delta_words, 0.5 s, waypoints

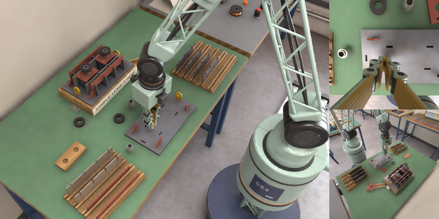R -16 1101 770, -1 100 -1, 66 1 75, 4. Base. Camera 2001, 3 80 60, 100 -3 0

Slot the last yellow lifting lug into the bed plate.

R left 28 down 20 near 46 tipnear 2 ccw 8 tipleft 1 close 4 B500500500
